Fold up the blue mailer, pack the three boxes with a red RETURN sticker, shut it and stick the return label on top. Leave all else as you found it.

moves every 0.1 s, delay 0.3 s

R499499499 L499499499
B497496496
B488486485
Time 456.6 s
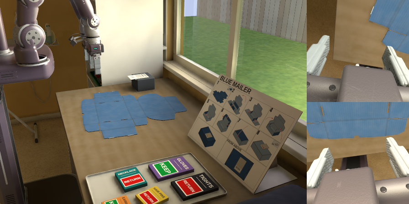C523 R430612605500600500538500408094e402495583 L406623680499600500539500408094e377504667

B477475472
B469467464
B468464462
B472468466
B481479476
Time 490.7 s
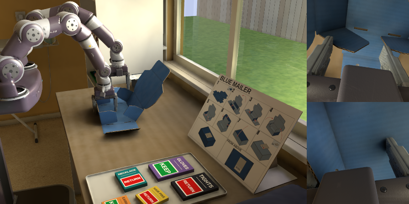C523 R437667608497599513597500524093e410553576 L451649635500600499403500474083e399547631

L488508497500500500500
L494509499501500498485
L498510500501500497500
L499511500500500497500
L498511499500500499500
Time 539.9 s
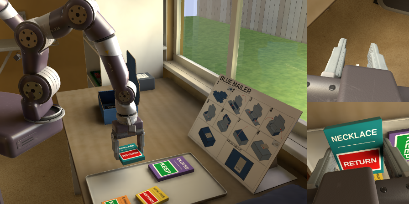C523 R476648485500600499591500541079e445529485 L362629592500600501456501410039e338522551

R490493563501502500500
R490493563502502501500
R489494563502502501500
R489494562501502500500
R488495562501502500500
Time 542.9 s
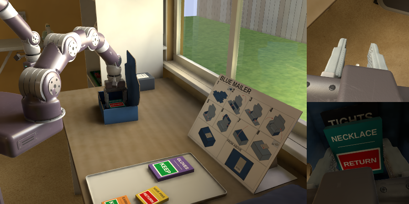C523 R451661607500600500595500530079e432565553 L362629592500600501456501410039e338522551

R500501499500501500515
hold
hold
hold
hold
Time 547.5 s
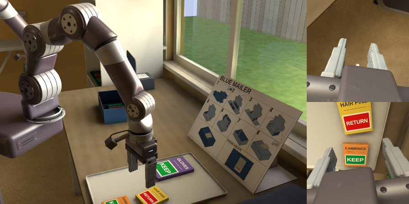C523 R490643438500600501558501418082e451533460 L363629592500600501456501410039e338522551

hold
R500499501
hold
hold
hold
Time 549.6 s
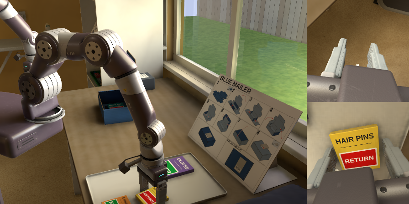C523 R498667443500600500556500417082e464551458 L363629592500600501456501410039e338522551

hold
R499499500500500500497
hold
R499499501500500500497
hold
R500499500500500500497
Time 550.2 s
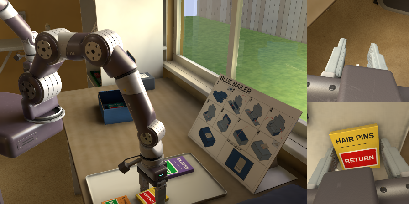C523 R498667443500600500556500417076e464551458 L363629592500600501456501410039e338522551

hold
R499499500500500500497
hold
R499499500500500500497
hold
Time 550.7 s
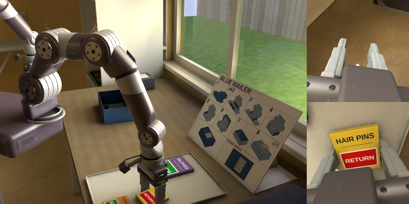C523 R498667443500600500556500417069e464551458 L363629592500600501456501410039e338522551

R499497501
R499485503500499500500
R497472507500497500500
R494464519500491500497
R490463533500486500500
R488469544500485500500
R486478550500485500500
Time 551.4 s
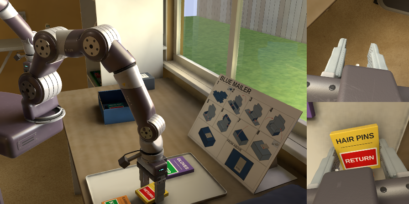C523 R497659445500600500559500419069e460542462 L363629592500600501456501410039e338522551

R484486556500485500500
R483492559501486501500
R482494561501487501500
R482495561501487500500
R482495561501487500500
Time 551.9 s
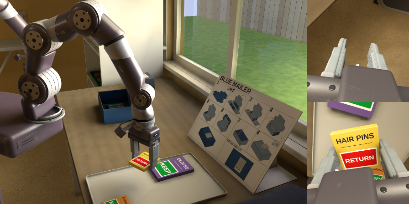C523 R490647471501600499579499438069e452531479 L363629592500600501456501410039e338522551

R482495561501487501500
R483495561502487501500
R483494561502487500500
R483494561501487500500
R482495561501487501500
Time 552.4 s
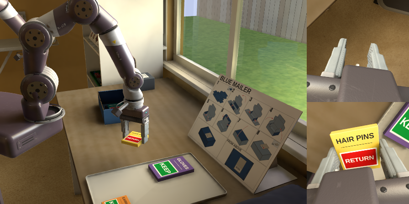C523 R481645500500600498590499456069e446528493 L363629592500600501456501410039e338522551

R483496561502487501500
R483496561502487500500
R483497562501487500500
R482498562501488501500
R482499561501488501500
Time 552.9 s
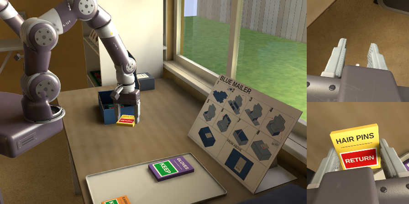C523 R471642536500600499598499481069e439528512 L363629592500600501456501410039e338522551

R483499561502488500500
R483500561502488500500
R482501561501488500500
R482501562501488500500
R483501561501488500500
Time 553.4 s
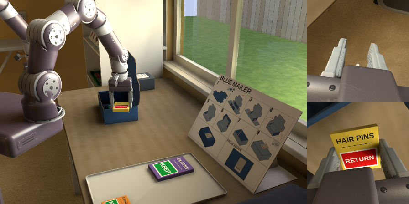C523 R462641568500600499600500504069e435535530 L363629592500600501456501410039e338522551

R483502559501489501500
R484502556502490501500
R489501537502493500500
R495500515
hold
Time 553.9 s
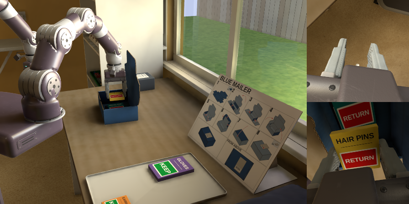C523 R453642597500600498597500523069e431546544 L362629592500600501456501410039e338522551

hold
R502518499
R504535499
R505538499
R504530499
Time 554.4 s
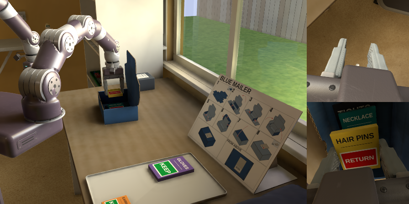C523 R450643607500600500596500529069e430554550 L362629592500600501456501410039e338522551

R501522499
R499515499
R499508499
R500502499500500500516
hold
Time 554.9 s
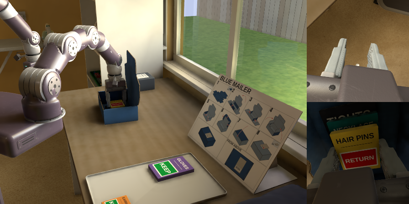C523 R452660607500600500596500529069e432564553 L362629592500600501456501410039e338522551

hold
hold
hold
hold
hold
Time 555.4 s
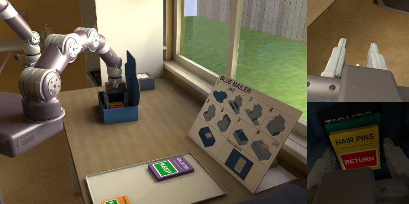C523 R452661607500600500596500529085e432564553 L362629592500600501456501410039e338522551

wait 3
R500480499e500502500 L505497507509500494500e497495496
R500461498e498498492 L510495516518500489500e494491491
R499454496501499500500e497494489 L511494518521500487500e494491491
R499459493501498500495 L512492517521500487500
R500471488499495500500 L512490517521500487500
R501484482499491500491 L511489517522500486500
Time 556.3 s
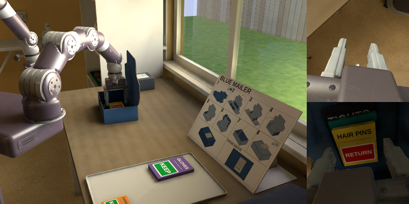C523 R452654607500600499596500529085e431562550 L365629596508599513456515411039e337520549

R501492478500489500500 L510488517521501486500
R500495474500487500493 L511487515518502487500
R500496471499486500500 L515489513509506487500
R501497469499485500493 L519492511499512487503
R501497468499484500500 L522495509491516488500
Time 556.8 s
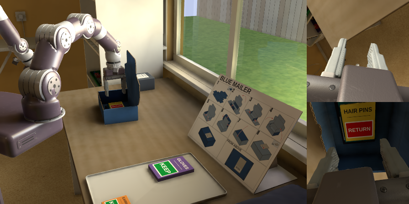C523 R452640598500600501591500542067e430547541 L371624606532580551466560428039e333520544

R501497466499483500490 L523497508487516491515
R501496462500482500500 L524497509484513495500
R501495458500480501490 L526496512482509500523
R501495456499479501500 L527496514481504506500
R501496457499479500500e505472487 L528496516482501509500e511504513
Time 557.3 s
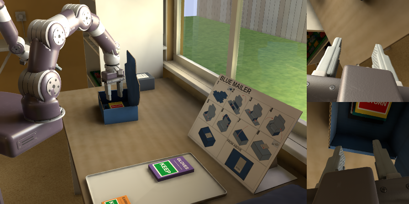C523 R453639581500600500574499567050e430538530 L382620612558574534463561430057e337518562

R501497469499485500500 L519497513488499508500
R500499486
hold
hold
L499499499500500500500
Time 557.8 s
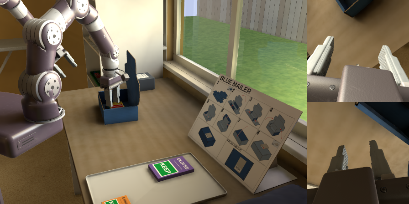C523 R454638562500600500549500587040e431528523 L395619620551586508454534418080e344521571

hold
B500501499
B501506492
R499499499 B504513481
B506522470
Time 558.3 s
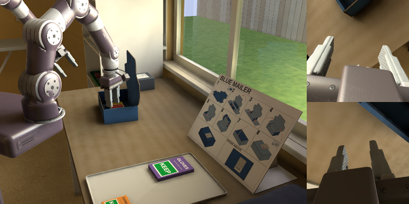C523 R454638562500600500549500587040e431528523 L395619620551586508454534418080e344521571

B509531459
B511538448
B513543440
B515548433
B517553427
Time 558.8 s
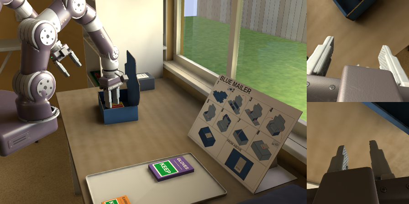C523 R453638560500600500558500582040e424528524 L400619623551586503446534423080e344521582

B518555423
B518556421
B518556422
B517555424
B516553427
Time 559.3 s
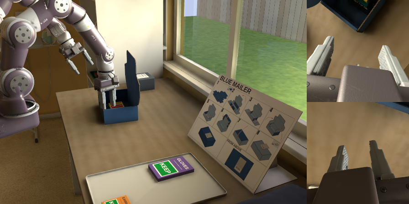C523 R449638555500600500577500564040e411528527 L414619630550586489428534440080e350521605

B515549432
B514543440
B512537448
B509530458
B506523469
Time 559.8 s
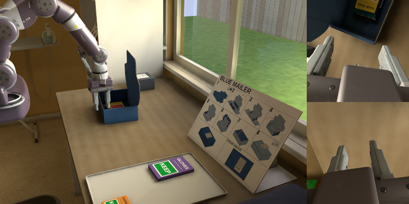C523 R443638552500600500591500540040e400528535 L430619634545586476414534462080e361521626

B503514481
B501506491
hold
hold
hold
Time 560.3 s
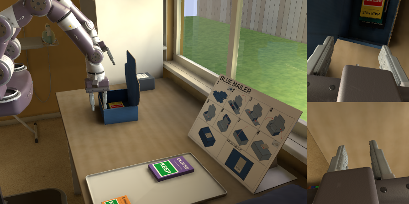C523 R440638551500600500596500529040e396528538 L438619633542586470410534472080e367521632

hold
hold
hold
hold
hold
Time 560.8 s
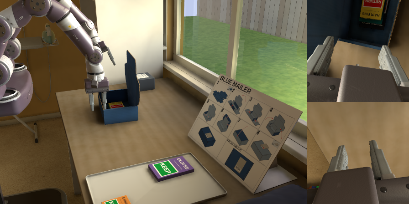C523 R440638550500600500596500529040e396528538 L438619633542586470410534473080e367521632

R499495500e501497500 L499495500e501497500
R499489500e501490500 L499489500e501490500
R499482500e501483500 L499482500e501483500
R499476500e500479500 L499476499e500479500
R499471500e497476499 L499471499e498476499
R499474499e499477500 L499474500e499477500
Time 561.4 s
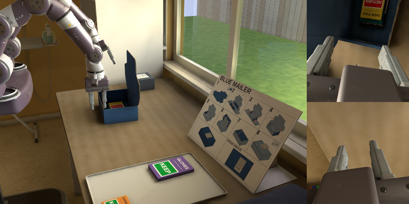C523 R440634550500600500596500529040e396524538 L438616633542586470410534473080e367517632

R499477499e501479500 L499477500e500479500
R499479500e501480500 L499479500e501480500
R499480500e501480500 L499479500e501480500
R499479500e501480500 L499478500e501480500
R499478500e501480500 L499478499e501480500
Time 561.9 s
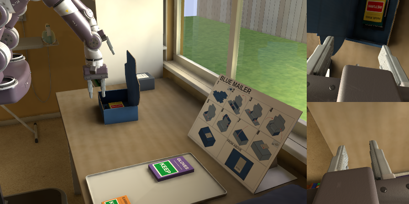C523 R440622550500600500596500529040e395514538 L438604633542586470410534472080e366507632

R499479500e501480500 L499479499e501480500
R499480499e502481500 L499480500e502480501
R499483499e503481501 L499482500e503481501
R499488500e504485501 L499488500e504485501
R499494500
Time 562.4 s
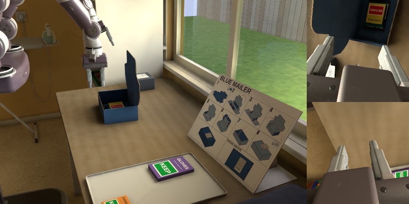C523 R440610550500600500596500529040e395500538 L438591633542586470410534473080e366494632

hold
hold
hold
hold
R499499500503500491500 L510498500
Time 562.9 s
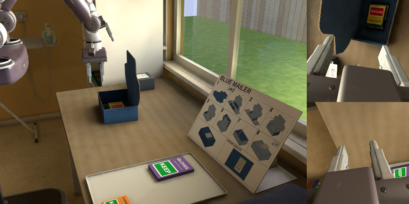C523 R440606550500600500596500529040e396497538 L438588633542586470410534473080e367490633

R499500500505500481500 L521499501500500501500
R499499500506500477500 L525499501500501501500
R499498500506500478500 L525499502499501501500
R499499500506500478500 L526499502499500501500
R499499500506500478500e492500498 L526500502500500501500e510510501
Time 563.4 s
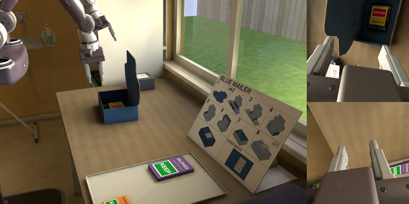C523 R440606550517598505594482528040e389494536 L444588633540586470410533473080e372493633

R499499500506500478500 L527500501500501501500
R501500501507499480505 L526500501
R506505505508497489500 L518502501499500501500
R511512511510495500506 L508504500
R515518515512493509500 L501506499500500501500
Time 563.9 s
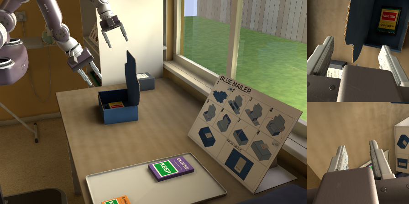C523 R440607550554583515579444524042e385495535 L458588634537587468408530474080e382502635

R517521516513491515506 L497507498500500501500
R518522515512490517500 L495508497500500501500
R517523515511491518508 L495508497500500501497
R514527517507493519500 L497509496499500501500
R512532520502495519508 L498510496499500502500
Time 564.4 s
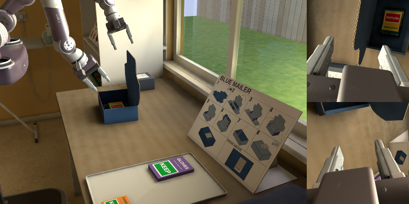C523 R448615557543582538582447522057e404503532 L461591634535588468408528474080e384505635

R509537524497498520500 L501511496
R507540527493500520507 L503512496500500502497
R506539526492501519500 L504512496
R506536523492501516500 L504511496499500501489
R503528514494501510500 L503510495500500499500
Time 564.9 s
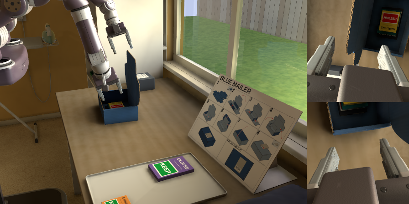C523 R455633568508589545594478527080e423520539 L461597632533589467407525474074e387509635

R501519505 L501508495501500498467
R500513501500500500500 L498504496501500495500
R500510500 L494502497501500493467
R500507500
L500501500501500498500
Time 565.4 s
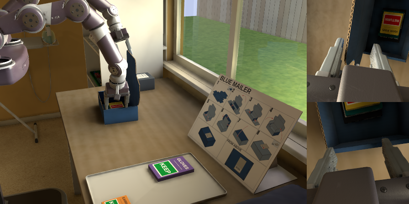C523 R457649577489593536596500528080e428536546 L464602630534588468407526474030e389511634

hold
hold
hold
L499501498503501489500
L496502497505501479500
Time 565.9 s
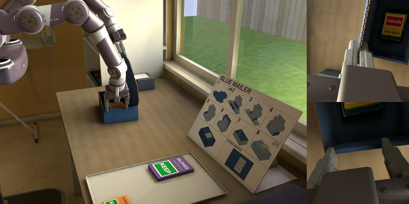C523 R457649577491592537596498528079e428537546 L462603630539587468409531474007e388510634

L493504497507500476500
L493505497507499476500
R497505499 L494506498507499476500
L495506498507499476500
L496507498507499476500
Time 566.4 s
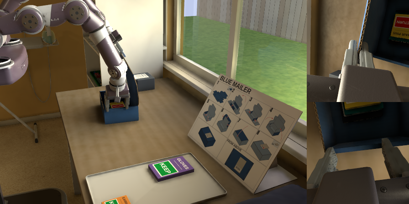C523 R457650577491593537596498528080e428537546 L460604629561574473421557478007e381509632

Re501504501 L497507498507499476500e492531496
L497508498507499476500
L497508497507499476500
L497508498506500477500
L498507498505500479510
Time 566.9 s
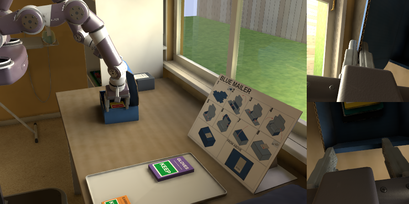C523 R457650577491593537596498528080e428537546 L457607629588543482454588487007e375523630

L498504498504500486500
L498501498502500495521
L493497499499500503500
L487493501497500510505
L480487505495500516500
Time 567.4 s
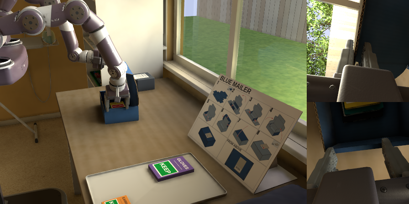C523 R457650577491593537596498528080e428537546 L456610628598513486486599496031e378537631

R497501497499501502494 L476483507495500520500
R497490494500501500500 L474486512494501522500
R497475490502500497490 L474492517494501522500
R500460488503500495500 L476498520494501521500
R501453485504500494490 L480502521494501521503
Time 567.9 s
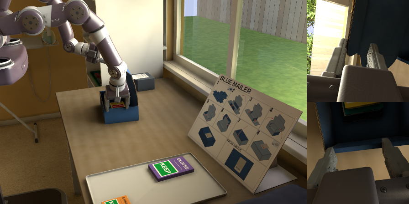C523 R457649577491592537596498528074e428535545 L446604630592536484462592489038e368517632

R503451484504500494500 L488503520494501521500
R506451484503500495490 L496503518494501521500
R508452484502500496500 L502503516495500521500
R510454485502499496500 L506503514495500520500
R515464490 L512504513495500520500
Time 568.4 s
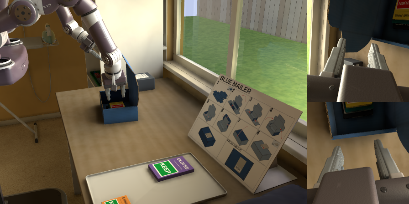C523 R458627569501590543595487527045e421514537 L437604640572566476430569480041e367506639

R521476498500500502504 L518506512495500521508
R528491507499500506500 L527508512494500522500
R534503514498500508509 L532511512494499522509
R537509517497500509500 L534513512495499523500
R533509516497500509500 L531511511495499522500
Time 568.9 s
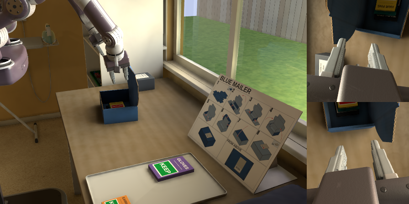C523 R465609565503589545595483527046e416507533 L442607647546583468411539475046e377506645

R519505510 L517507506497499514500
R505501503500500501500
hold
R497497499
hold
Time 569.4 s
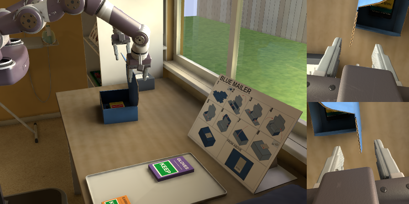C523 R482613572490591541596499528055e427527538 L459612653512591460404501473055e394531649

hold
R501501501 L500501500
R500500501 L499500499
hold
hold
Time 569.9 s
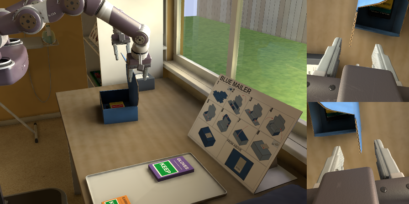C523 R482612572490591541596498528055e427528538 L458612653513591460404501473055e394531649

hold
hold
R499514504500503499496 L505514494501502499497
R499527509501505498490 L510528488501504498490
R498530512 L508530486500504498500
